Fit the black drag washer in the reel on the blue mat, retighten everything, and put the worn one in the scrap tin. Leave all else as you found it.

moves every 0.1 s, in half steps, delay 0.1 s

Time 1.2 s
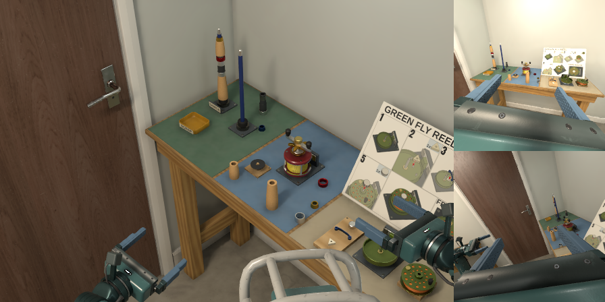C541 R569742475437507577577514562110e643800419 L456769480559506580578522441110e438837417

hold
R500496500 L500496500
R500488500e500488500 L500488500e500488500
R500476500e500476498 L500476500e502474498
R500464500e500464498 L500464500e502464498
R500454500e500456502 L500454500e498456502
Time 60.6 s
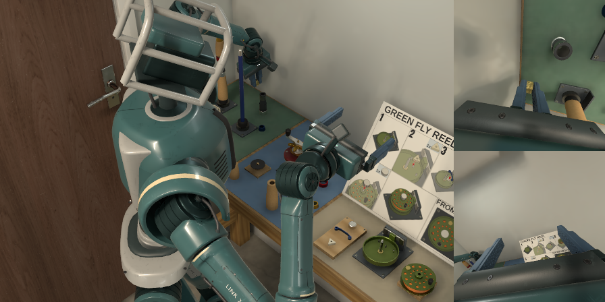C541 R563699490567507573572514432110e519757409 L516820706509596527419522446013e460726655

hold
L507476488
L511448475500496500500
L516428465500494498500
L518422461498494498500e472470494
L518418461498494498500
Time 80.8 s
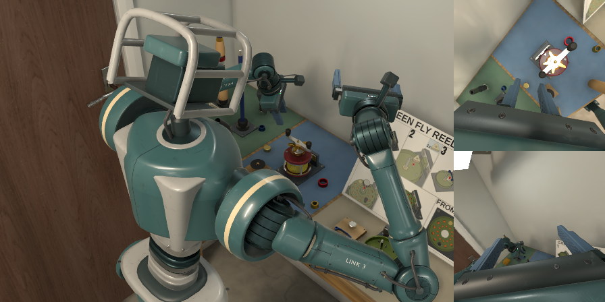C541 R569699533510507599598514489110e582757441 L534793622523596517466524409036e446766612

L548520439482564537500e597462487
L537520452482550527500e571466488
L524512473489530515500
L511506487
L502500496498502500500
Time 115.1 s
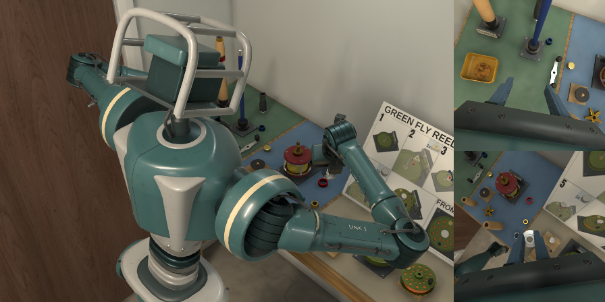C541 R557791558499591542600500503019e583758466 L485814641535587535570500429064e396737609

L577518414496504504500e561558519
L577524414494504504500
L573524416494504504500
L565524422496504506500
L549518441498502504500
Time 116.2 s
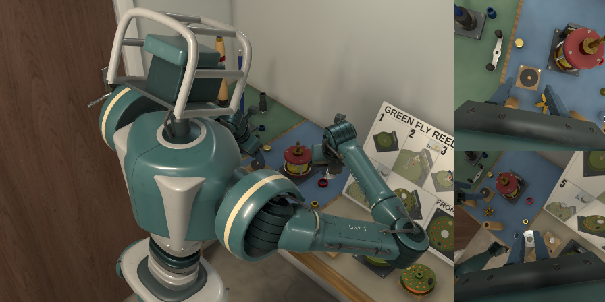C541 R557791559499591542600500503019e583758466 L511821611531591528567500426064e421761613

L517528517
L517534517
L511530513
L506528504
L500526500
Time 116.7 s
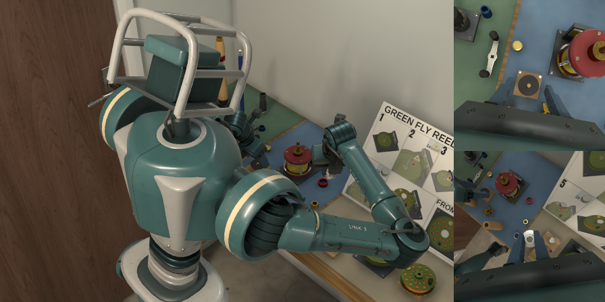C541 R557791559499591542600500503019e583758466 L514827614531591528567500426064e424763612

hold
L500504500
hold
hold
L500500500500500500460
L500500500500500500460
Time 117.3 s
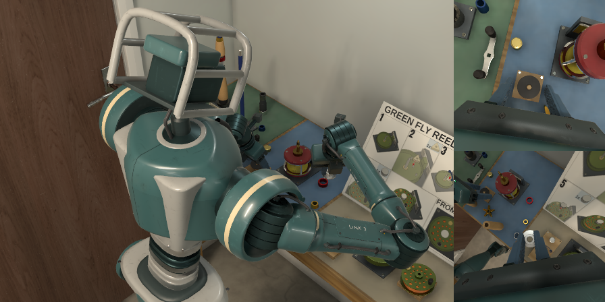C541 R557791559499591542600500503019e583758466 L514831614531591528567500426064e425765612

L500500500500500500460
L500500500500500500460
L500500500500500500490
L500500500500500500490
L500496500500500500490
L500474500
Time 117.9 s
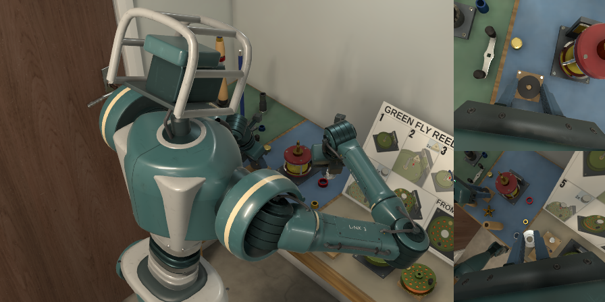C541 R557791559499591542600500503019e583758466 L514831614531591528567500426045e425765612

L500450502
L500430500e497468516
L504420500
L520414497500504500500
L540418494498510500500
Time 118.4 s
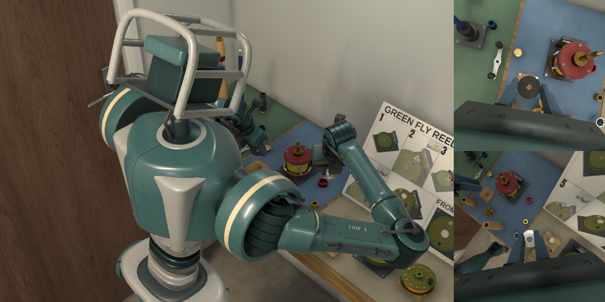C541 R557791559499591542600500503019e583758466 L515815614532590528567500426045e424759614

L569426492498518502500
L593436489500524502500
L607464486500528500500
L605490484500528498500
L575514488500520498500
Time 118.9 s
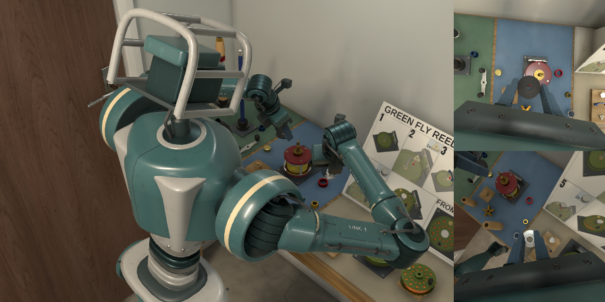C541 R557791559499591542600500503019e583758466 L537799611536591521551500414045e441757617

L540524494500510498500
L516520499
hold
hold
hold
L498502500
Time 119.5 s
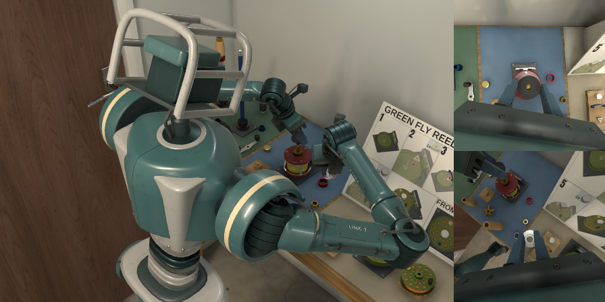C541 R557791559499591542600500503019e583758466 L545803610538591518544500410045e450759615

L498504500
L498508502
L498514502
L500518500
L500518498
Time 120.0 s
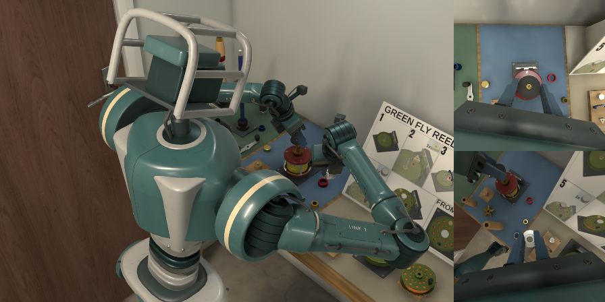C541 R557791559499591542600500503019e583758466 L544805610538591519545500411045e450760614

L500516498
L500514500
R500500500 L500508500
L500504500
hold
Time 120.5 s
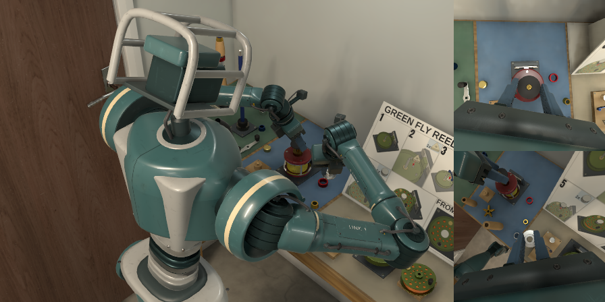C541 R557791559499591542600500503019e583758466 L544808610538591519545500410045e450761614

hold
L500512500
L500526500
L500532500
L498528500
L500516500
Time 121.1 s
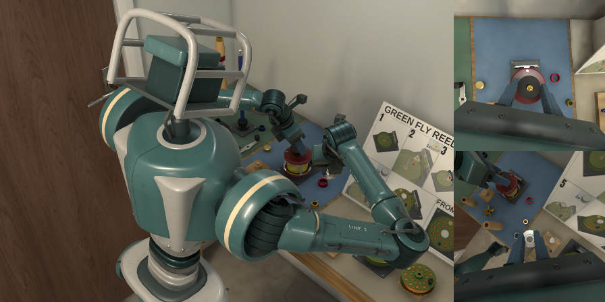C541 R557791559499591542600500503019e583758466 L544813610538591518545500411045e450763613

hold
hold
hold
L500502500500500500511
hold
L500502500
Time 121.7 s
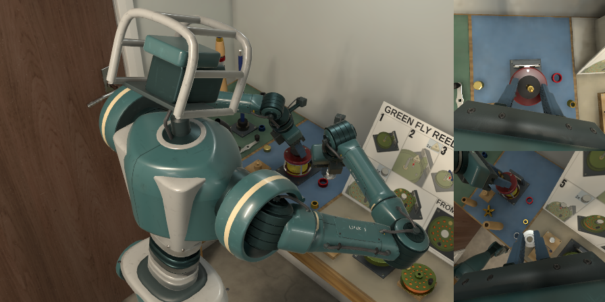C541 R557791558499591542600500503019e583758466 L544815610538591519545500410047e449764613

hold
L500486500
L500462500
L498438500500502500500
L494424502502504502500e499464516
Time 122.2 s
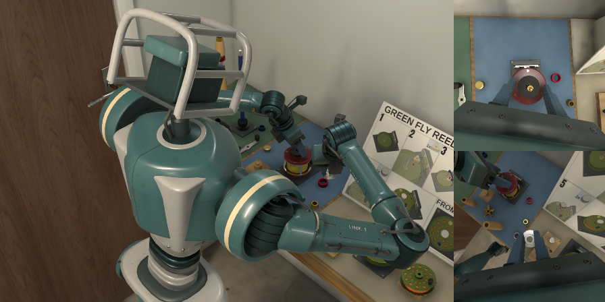C541 R557791559499591542600500503019e583758466 L544812610538591519545500410056e449763613

R495502514500502500500 L470434506510518507508e481456521
R488506537500506500500 L433458514523542515500e447458523
R478510565500508500500 L403486521531560522500
R473512589500512500500 L390498524533568526500
R470514600500514500500 L386506524532572530500
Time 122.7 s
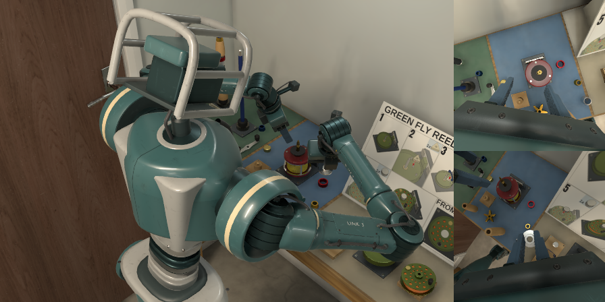C541 R555793566500591542600500499019e581759474 L531798613535591523518517403064e439753618

R468516604500514500500 L384508524532572530500
R468514606502514500500 L385512522530572532500
R466514604502514498500 L389516522528570532500
R470516600502514498500 L407514519524560527500
R473520597502510500500 L429510514519544521500
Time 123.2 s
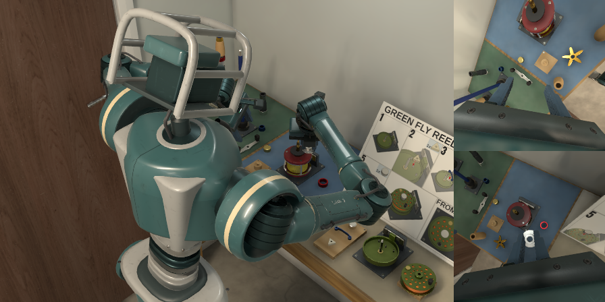C541 R546797593505591541599500487019e569759500 L501801619527591530450540424064e413742617

R482524577502506500500 L458506508509526515500
R489526549 L484502503
R497522526 L496502500500502502500
L500500500
hold
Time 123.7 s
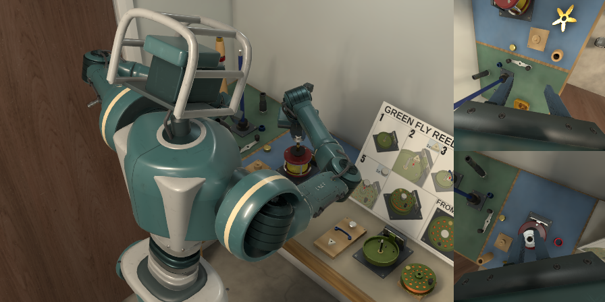C541 R541803611508591541598500482019e556757515 L491802621524591533430539441064e405738614

hold
hold
R500506500
R500514500
R500518500
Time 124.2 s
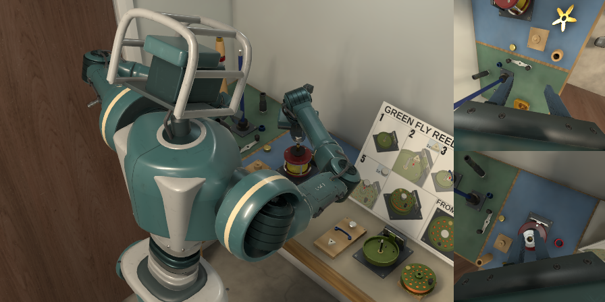C541 R541804611508591542598500482019e556757514 L491802621524591533430539441064e405738614

R500518500
R500516500
R500516500
R500510500
hold
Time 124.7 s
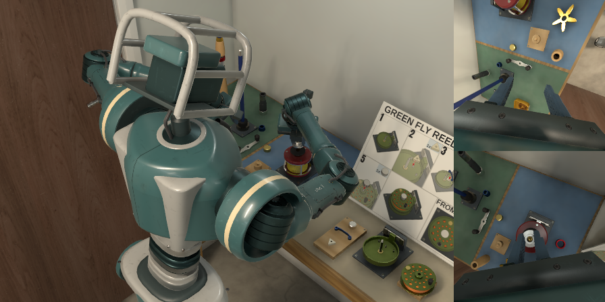C541 R541808611508591542598500482019e555759514 L491802621524591533430539441064e405738614

hold
R500512500
R500524500
R500528500
R500524500
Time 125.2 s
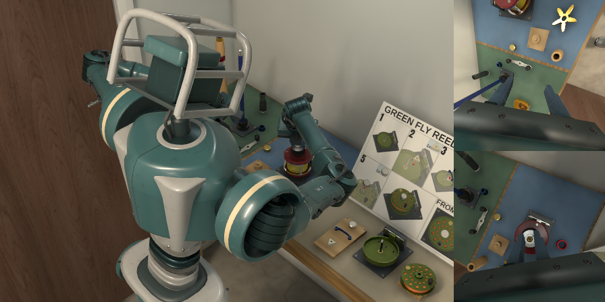C541 R541812611508591541598500482019e554760514 L491802621524591533430539441064e405738614

R500514500
hold
hold
R500504500500500500515
hold
hold
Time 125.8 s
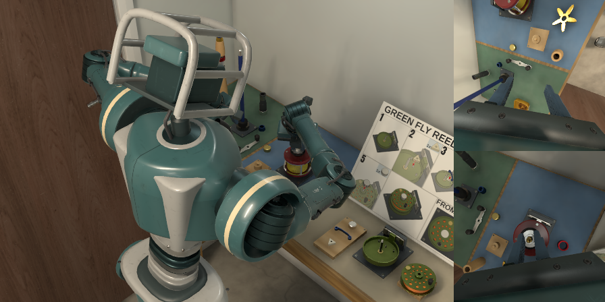C541 R541814611508591542598500482019e554761514 L491802621524591533430539441064e405738614

hold
hold
hold
R504488498
R504460498
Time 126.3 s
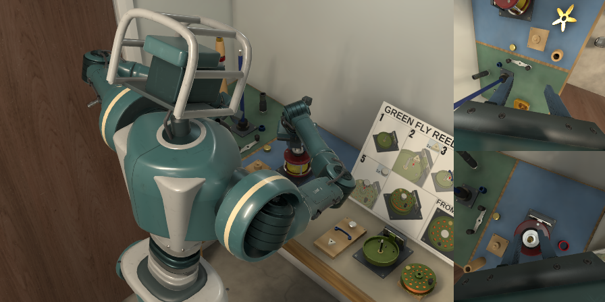C541 R541814611508590542598500482034e553761514 L491802621524591533430539441064e405738614

R504434492500502500500
R509426476500504500500
R521438445498508502540
R537462408496514500540e562510433
R549480383496518500540e567522412 L509506488498500504500
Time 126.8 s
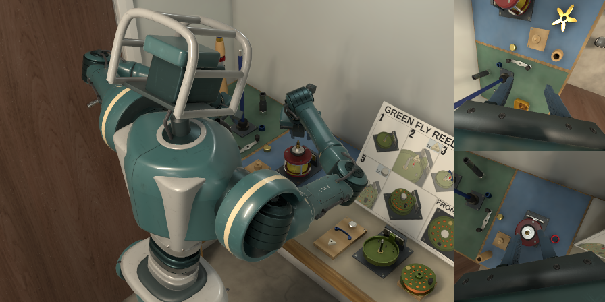C541 R544799605509591541598500479034e561757510 L491802621524591533430539441064e405738614

R551486375498520500540 L522516471492500508500
R551486377498518500540 L539526448483500511500
R551486377496518500540 L552536427475500517500
R551488377496520500539 L561544415471500520500e609544518
R551488377496520500500 L565546412471500522500e616542511
